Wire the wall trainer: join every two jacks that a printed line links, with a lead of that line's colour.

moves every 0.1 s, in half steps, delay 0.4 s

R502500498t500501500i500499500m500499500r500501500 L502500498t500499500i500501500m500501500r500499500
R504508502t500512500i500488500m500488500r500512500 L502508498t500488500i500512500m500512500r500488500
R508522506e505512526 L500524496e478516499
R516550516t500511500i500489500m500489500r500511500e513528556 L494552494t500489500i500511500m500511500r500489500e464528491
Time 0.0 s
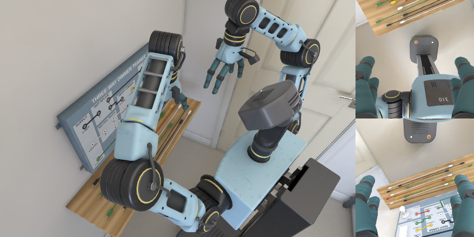C547 R546611398500600500427500432112t519434631i519566631m481566631r481434631e610594416 L499623368500600500573500568112t519566631i519434631m481434631r481566631e486601300

R523580529t500511499i500490499m500490499r500510499e518550584 L488584490t500489500i500511500m500511500r500489500e455538479
R527604539t500511500i500489500m500489500r500510500e530560593 L484612488t500489500i500511500m500511500r500489500e455544469
R531618545t500511500i500489500m500489500r500511500 L482628486t500489500i500511500m500511500r500489500e447556469
R531612539t500512500i500489500m500489500r500511500 L486620484t500489500i500511500m500511500r500489500e449558477
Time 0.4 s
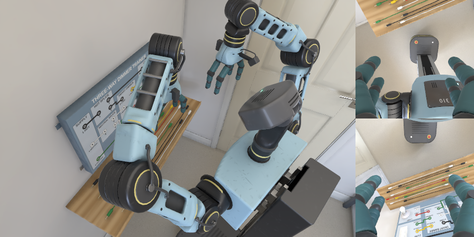C547 R547615399500600500427500432092t519446631i519554632m481554632r481446632e610596419 L498627367500600500573500568093t519554631i519445631m481445631r481555631e483603299

R527594531t500511500i500489500m500489500r500511500 L488600486t500489500i500511500m500511500r500489500
R520562519t500512500i500489500m500489500r500511500 L494566488t500489500i500511500m500511500r500489500
R512532508t500512500i500488500m500488500r500512500 L496534494t500488500i500511500m500511500r500489500
Rt500512500i500488500m500488500r500512500 L500512496t500488500i500512500m500512500r500488500
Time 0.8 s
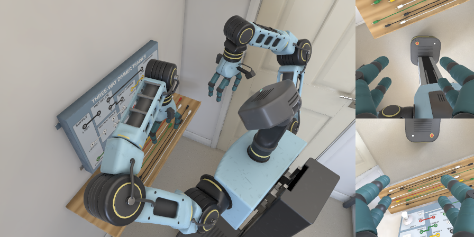C547 R550631405500600500427500432070t519458631i519544631m481544631r481456631e614603431 L495644366500600500573500568070t519542631i519456631m481456631r481544631e477608295

Rt500511500i500488500m500488500r500512500 Lt500488500i500512500m500512500r500488500
Rt500506500i500489500m500489500r500512500 Lt500494499i500512499m500512499r500488499
Rt500504500i500494500m500494500r500506500 Lt500495499i500506499m500506499r500494499
Ri500497499m500497499r500502499
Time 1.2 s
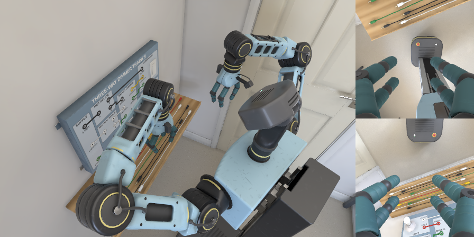C547 R553641408500600500427500432038t519475631i519529632m481529632r481470632e620610437 L494655364500600500573500568040t519526632i519470632m481470632r481530632e472615293

Rt500507498i500491497m500491497r500509497 Lt500491497i500511496m500511496r500489496
R504498498t500501500i500498500m500498500r500502500 Lt500500501i500501500m500501500r500499500
Rt500499500 Lt500493498i500514496m500514496r500486496
Ri500502501m500502501r500498501 L504498498t500504502i500497502m500497502r500503502
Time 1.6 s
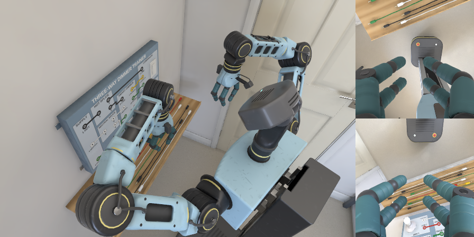C547 R553641408500600500427500432022t519482631i519520631m481520631r481480631e620610437 L494655364500600500573500568023t519518631i519480631m481480631r481520631e472615293

Lt500503501
Lm500494502r500506502
Li500497501
hold
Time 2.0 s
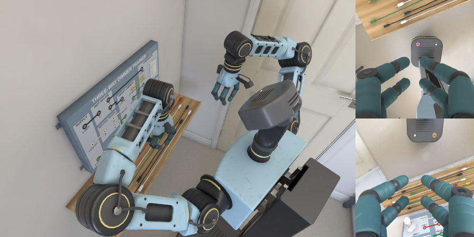C547 R553641408500600500427500432018t519483631i519517631m481517631r481483631e620610437 L494655364500600500573500568010t519513630i519488629m481488629r481513629e472615293

R502498498 L502498498
R502488498e500490500 L502488498e500488500
R502472498e500474500 L502472498e500472500
R502454498e498456500 L502454498e502456500
R502438498e498446498 L502438498e502446502
R502434498e496444498 L502434498e502444502
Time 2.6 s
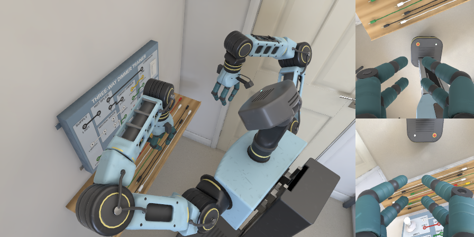C547 R553641408500600500427500432019t519482631i519518631m481518631r481482631e620610437 L494655364500600500573500568019t519518631i519482631m481482631r481518631e472615293

R502438498e498446500 L502438498e500446502
R502446498e498448500 L502446498e500446502
R502450498e500448502 L502448498e500448502
R502456500e502450502 L502456498e498448500
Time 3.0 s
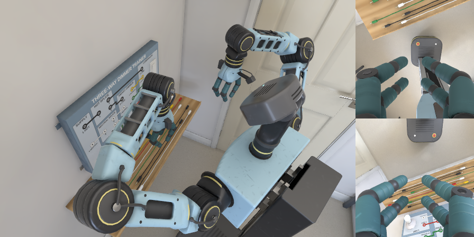C547 R553633408500600500427500432019t519482631i519518631m481518631r481482631e620601436 L494647364500600500573500568019t519518631i519482631m481482631r481518631e472607293

Re502462504 L502470498e498460500
R502486498
hold
hold
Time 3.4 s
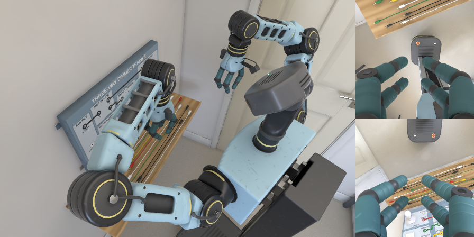C547 R553624408500600500427500432019t519482631i519518631m481518631r481482631e620593436 L494638364500600500573500568019t519518631i519482631m481482631r481518631e472598293

hold
L502500500
L510504502502498494500
L522512509505494480500
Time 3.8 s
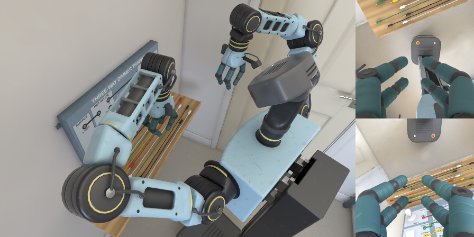C547 R553621408500600500427500432019t519482631i519518631m481518631r481482631e620590437 L494635364500600500573500568019t519518631i519482631m481482631r481518631e472595292

L540520517507486458500
L559524528510476436500e476534493
L575520538510464414500e472546489
L583506552511448394500e468558483
L576484570507430374500e465574479
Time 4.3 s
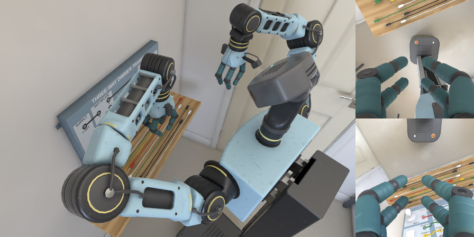C547 R553621408500600500427500432019t519482631i519518631m481518631r481482631e620590437 L495636365504600501572497569019t519518631i519482631m481482631r481518631e472596292

L550458591500410356500e467584471
L497444612486390340500e471594463
L425450626468370329500e479600455
L343490628449354319500e489602446
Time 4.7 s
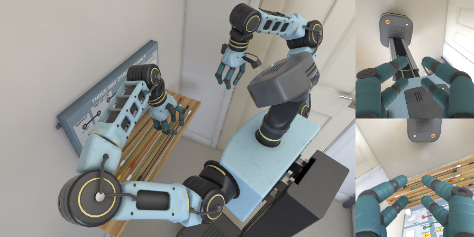C547 R553621408500600500427500432019t519482631i519518631m481518631r481482631e620590437 L509639372551585513544461581019t519518631i519482631m481482631r481518631e466605291

L269566608429344312500
L224668561409338308500
L228772491389340309500
L288842423377352321500
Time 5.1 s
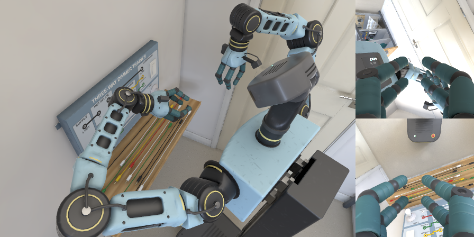C547 R553621408500600500427500432019t519482631i519518631m481518631r481482631e620590437 L511631389582532547465463586019t519518631i519482631m481482631r481518631e462616287

L381850381374372345500
Re498498500 L471804377379396377500e502532498
L533740391388418407500e487526528
L564686404400432429500e479530543
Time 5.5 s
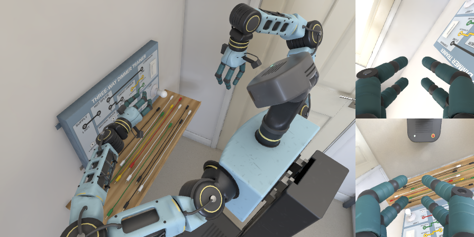C547 R553621408500600500427500432019t519482631i519518631m481518631r481482631e620590436 L470649404526503597426565518019t519518631i519482631m481482631r481518631e463633276

L576644406409440446500e479536545
L582614404417444456500e483544544
L580586404425448466500e487546540
L574564410435454474500e491542534
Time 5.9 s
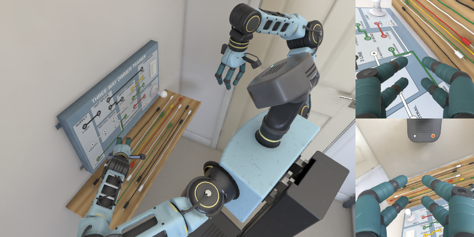C547 R553621408500600500427500432019t519482631i519518631m481518631r481482631e620590436 L456707384490569572513573432019t519518631i519482631m481482631r481518631e464641274

L566544420442460481500e495542528
L556530433452468487500e497538522
L545520447462476489500e500532516
L531512463474484493500e500522512
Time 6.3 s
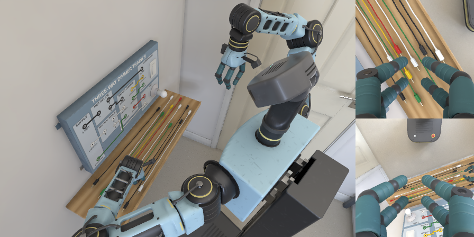C547 R553621408500600500427500432019t519482631i519518631m481518631r481482631e620590436 L469727367494595531551529419019t519518631i519482631m481482631r481518631e462648280

L519504478e500510506
Le500504504
hold
hold
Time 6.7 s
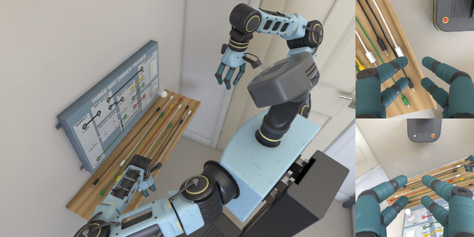C547 R553621408500600500427500432019t519482631i519518631m481518631r481482631e620590436 L478732356499600505566504425019t519518631i519482631m481482631r481518631e462653283

hold
R502502502
R498508508498504502500
R489520520496512504500e498520518
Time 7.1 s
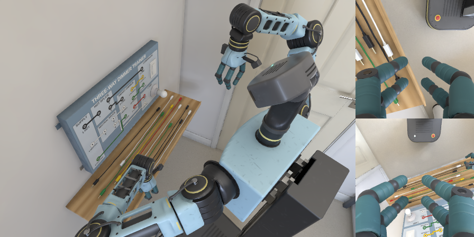C547 R553621408500600500427500432019t519482631i519518631m481518631r481482631e620590436 L479733354500600500568500427019t519518631i519482631m481482631r481518631e462653283

R479536535494522506500e495534532
R471558555490532508500e493552544
R462580571488542508500e495570554
R460606585486552508500e501588558
R462630593484562508500e507604558
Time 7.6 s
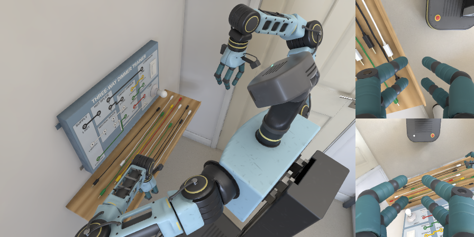C547 R552623409500600499425499433019t519482631i519518631m481518631r481482631e620591437 L479733354500600500568500427019t519518631i519482631m481482631r481518631e462653283

R470654597484570508500e519616552
R484676596486576504500e529622543
R502694592488580502500e541626529
R524708585492584496500e556624515 L502500498
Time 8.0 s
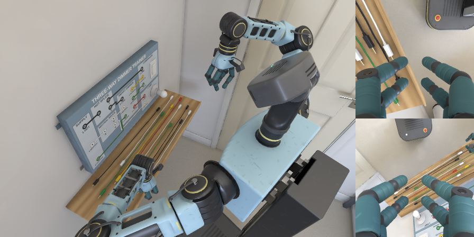C547 R546634420495600493413492451019t519482631i519518631m481518631r481482631e619601446 L479733354500600500568500427019t519518631i519482631m481482631r481518631e462653283

R546714573494584494500e564620502 Le502506500
R571714558498582490500e570606488 Le502504502
R591704542502576488500e575586476
R607690529506568484500e577570468
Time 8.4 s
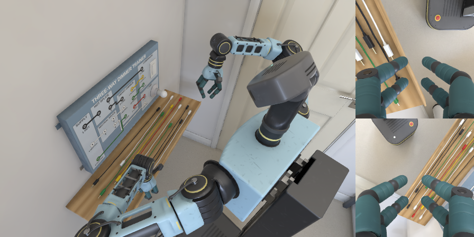C547 R542662436489598487401487492019t519482631i519518631m481518631r481482631e623621453 L479733354500600500568500427019t519518631i519482631m481482631r481518631e462653283

R614666515508560484500e569548466
R614642505508552484500e567534464
R608616497508542484500e555520467
R596590492508532486500e545512471
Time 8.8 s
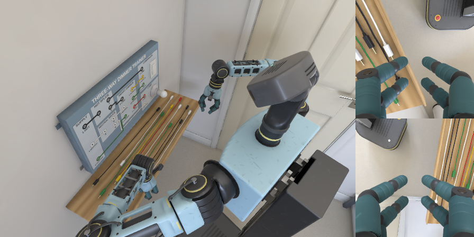C547 R551697447488599489408493538019t519482631i519518631m481518631r481482631e634639453 L479733354500600500568500427019t519518631i519482631m481482631r481518631e462654283

R576564490508524490500
R554542491506516492500
R532522493
R514510496
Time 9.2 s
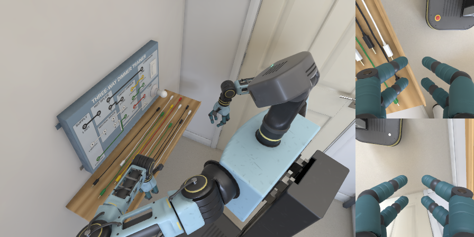C547 R569723449495600496424499565019t519482631i519518631m481518631r481482631e645646447 L479733354500600500568500427019t519518631i519482631m481482631r481518631e462654283

hold
hold
hold
B501500501
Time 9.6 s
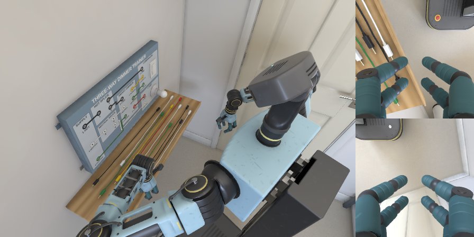C547 R580732448500600500432500573019t519482631i519518631m481518631r481482631e650646443 L479733354500600500568500427019t519518631i519482631m481482631r481518631e462654283

B507496509
B517490524
B530483542
B542478556
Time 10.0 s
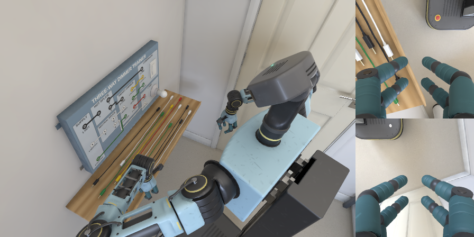C547 R580733448500600500432500573019t519482631i519518631m481518631r481482631e650646444 L479733354500600500568500427019t519518631i519482631m481482631r481518631e462654283

L498502508498500500500 B550474565
B553472570
B552473569
B547476563
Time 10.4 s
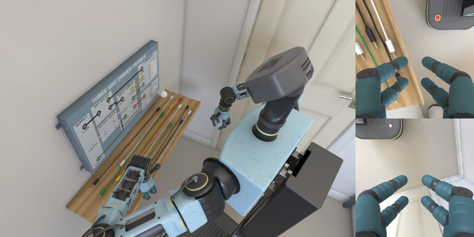C547 R566732459500600501424499565019t519482631i519518631m481518631r481482631e635646463 L475732354500600501575501434019t519518631i519482631m481482631r481518631e465654283

B539480552
B528485538
L504498494 B515492521
hold
